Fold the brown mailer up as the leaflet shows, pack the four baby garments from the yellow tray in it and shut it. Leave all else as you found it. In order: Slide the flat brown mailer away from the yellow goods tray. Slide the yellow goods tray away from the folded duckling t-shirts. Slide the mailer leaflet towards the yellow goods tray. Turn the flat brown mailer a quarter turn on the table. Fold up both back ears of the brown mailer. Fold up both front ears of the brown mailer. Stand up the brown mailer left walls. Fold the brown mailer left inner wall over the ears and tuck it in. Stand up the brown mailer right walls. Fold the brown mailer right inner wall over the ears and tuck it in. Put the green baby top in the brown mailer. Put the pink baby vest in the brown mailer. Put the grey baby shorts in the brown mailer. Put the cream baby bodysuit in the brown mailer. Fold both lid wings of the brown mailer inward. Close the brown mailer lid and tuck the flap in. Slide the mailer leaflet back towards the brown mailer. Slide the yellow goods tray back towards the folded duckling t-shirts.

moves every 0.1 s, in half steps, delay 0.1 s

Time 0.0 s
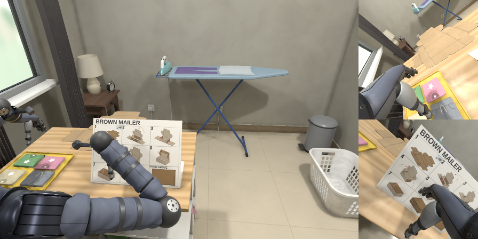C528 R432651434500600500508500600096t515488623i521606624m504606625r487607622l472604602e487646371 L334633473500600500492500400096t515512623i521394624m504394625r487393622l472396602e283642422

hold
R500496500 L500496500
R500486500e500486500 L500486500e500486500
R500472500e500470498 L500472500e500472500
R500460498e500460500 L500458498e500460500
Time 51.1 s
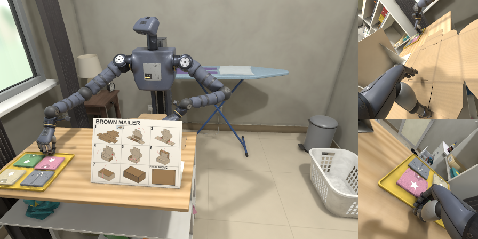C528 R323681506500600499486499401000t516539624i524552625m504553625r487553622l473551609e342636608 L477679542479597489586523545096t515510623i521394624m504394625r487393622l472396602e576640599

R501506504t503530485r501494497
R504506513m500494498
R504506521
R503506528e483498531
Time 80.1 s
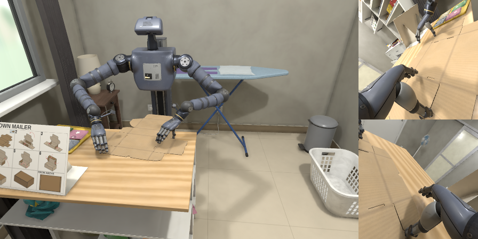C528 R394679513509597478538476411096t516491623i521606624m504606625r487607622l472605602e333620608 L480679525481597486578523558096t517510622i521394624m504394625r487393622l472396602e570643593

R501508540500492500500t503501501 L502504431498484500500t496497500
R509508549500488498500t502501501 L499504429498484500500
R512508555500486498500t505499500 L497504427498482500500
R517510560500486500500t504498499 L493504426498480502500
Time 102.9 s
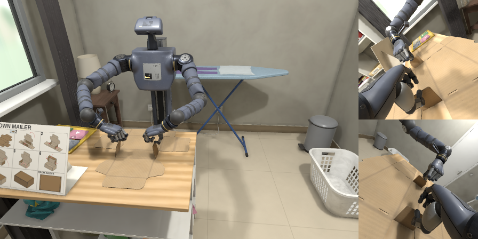C528 R416667508518598497597482487008t518530607i518563608m506543574r490540566l479539560e352610583 L467667502482598502597518487008t517469607i518437608m506456575r490460566l479461559e538635563

R450506584e426484564 L569506569499502494500e588514549
R458512591502500502500 L565512576
R464516592 L561516576502500500500
R470522591 L553522580
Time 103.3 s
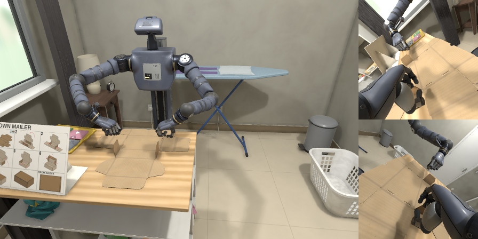C528 R405668527514599497598486486008t518531607i518563608m506543574r490540566l479539560e337608598 L482668516486599501598514486007t517469607i518437608m506456575r490460566l479461559e557639575

R478526591 L546526583
R491530593e463494564 L534530587
R500532587 L523532583
R501520551 L513522550
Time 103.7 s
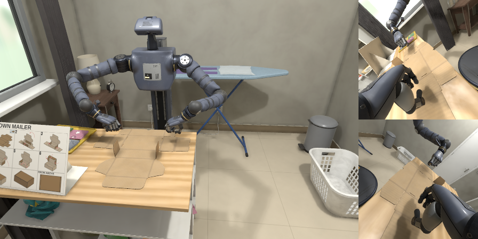C528 R401674547514599498598486486008t518531607i518563608m506543574r490540566l479539560e328608613 L491674535486599502598514487007t517469607i518437608m506456575r490460566l479461559e570640590

R501508516 L505508515
L500502498
hold
hold
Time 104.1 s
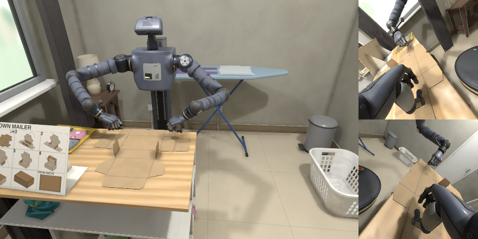C528 R401676551514599498598486486008t518531607i518563608m506543574r490540566l479539560e328608614 L492676539486599502598514487007t517469607i518437608m506456575r490460566l479461559e572640592

hold
R505518538 L505518538
R509536570 L509536570
R508538555 L508536555
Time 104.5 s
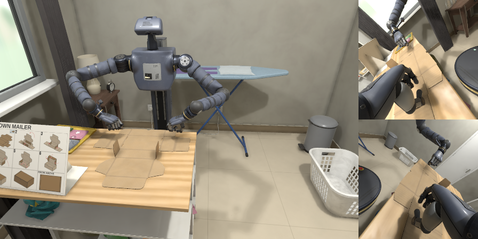C528 R402678554514599498598486487008t518531607i518563608m506543574r490540566l479539560e327608616 L493678542486599502598514487007t517469607i518437608m506456575r490460566l479461559e573640594

R504532520 L502530520
R506534499 L496534499
R509532494 L489534498
R514520497 L486520503
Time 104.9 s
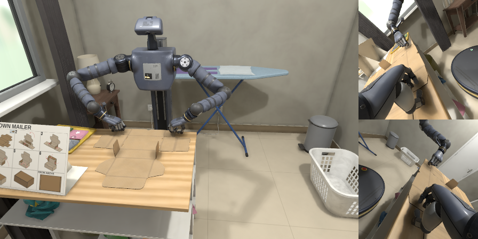C528 R404686561514599498598486486007t518531606i518563607m506543574r490540566l479539560e327612618 L493686549486599502598514487007t517469606i518437608m506456575r490460566l479461559e575641600

R516514499 L483512505
R518512499 L482510501
R518510497i499502502 L484508501i500498501
R514504499t500500502 L486502503
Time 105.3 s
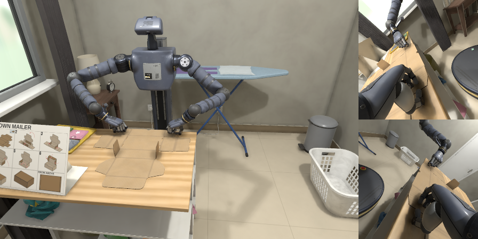C528 R406686561513599497598487486007t518531605i518562607m506543574r490540566l479539560e328612617 L490686549487599502598513487007t518469606i518438607m506456575r490460566l479461559e574642599

R512498500e502496491 L488496502
R512492500 L488490502
R512486500t499503500 L488484502
R514478499t499504498i500499499 L486476503t500496498
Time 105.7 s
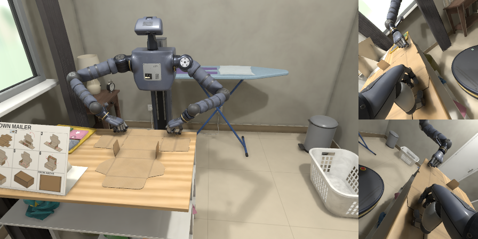C528 R407685560513599498598487486010t518528609i518563608m506543574r490540566l479539560e327611616 L490685549487599502598513487010t518472609i518437608m506456575r490460566l479461559e574643598

R516470499t499506496 L484468503t500495496i500501500
R520466498t499508495 L478466504
R528466497t500510494 L472466505t499492494
R536468496t500512493 L465468506t499490494
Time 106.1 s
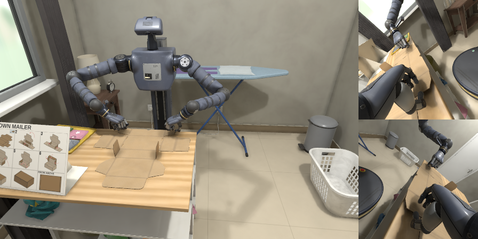C528 R408680560513599498598487486014t517524610i518563608m506543574r490540566l479539560e327609616 L488679549487599502598513487013t518474609i518437608m506456575r490460566l479461559e574641597

R544472496 L459474508t499490494
R554480494499498496500t500514493 L453484509501502504500t499490495
R555492492501498494500e514498467 L450494507503502506500
R552500493500500490500e515510473 L450498505504500511500
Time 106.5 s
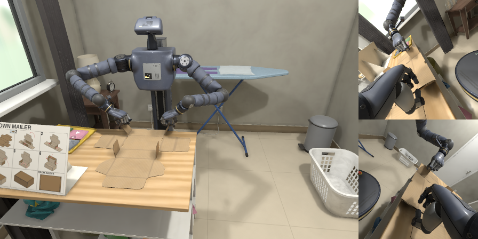C528 R417672559515599496598485487002t517536599i518563608m506543574r490540566l479539560e329607610 L480672551485599501598515486002t516464600i518437608m506456575r490460566l479461559e569643591

R548504493499500484500t501499504e513520481 L452502505503500516500t501501504
R544510496498500478500t500495506 L456508506502500520500t501504506
R542514494498500476500t500494505 L458516506504500522500t501506507
R540522495498500478500t500494505 L460524505504500522500t500506506
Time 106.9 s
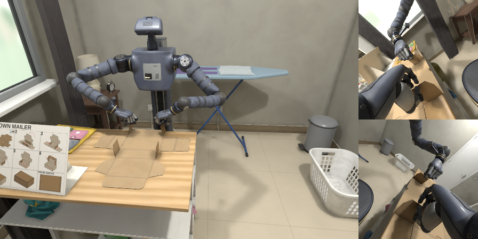C528 R426672558525597496596475487000t518538602i518563608m506543574r490540566l479539560e331611608 L470672552475597503596525487001t517463602i518437608m506456575r490460566l479461559e566647592

R538532495497500482500t500495504 L463534507503500518500t500505504
R528538495498500490500t500496503 L472538505502500512500t500504503
R514538497t500497502 L484538503t500503502
R506536499 L494536501
